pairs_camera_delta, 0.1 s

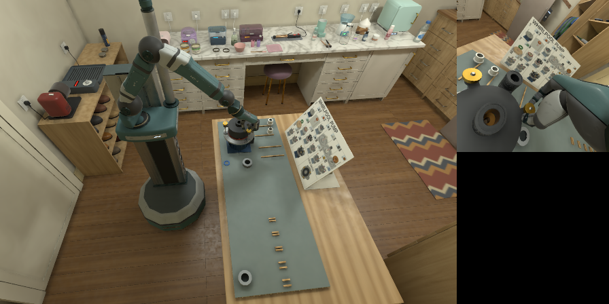R 106 -115 1179, 1 63 78, 99 8 -8, 11, tips 15 28 125, 15 66 126, 6 43 74. Base. Camera 1921, 0 -63 -78

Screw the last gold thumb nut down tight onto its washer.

position x=+0 y=+0 z=+0 grip=-11 thumb thumb_x=+0 thumb_y=+5 thumb_z=-2 index index_x=+1 index_y=-10 index_z=-3 middle middle_x=+0 middle_y=+0 middle_z=-1 | base forward=+0 left=+0 turn_left=+0.0
